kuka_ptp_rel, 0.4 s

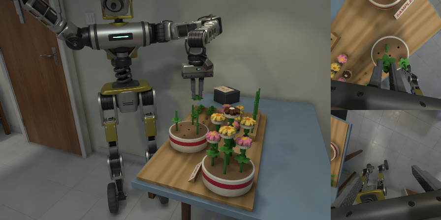R joints -25 141 52 80 -46 108 -148, 401 -268 552, 0 0 -100, 0 -100 0, 110. L joints 100 42 -102 79 -82 86 30, 526 259 255, 0 0 -100, -10 -99 0, 15. Torso joints 472. Base. Camera 1354 -16 572, -90 16 -40, 19 98 -4

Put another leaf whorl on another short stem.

L: PTP_REL {A1 -3.00, A2 -1.51, A3 -0.47, A4 -2.72, A5 -1.17, A6 -2.69, A7 -1.12}
L: GRIP(9.5)
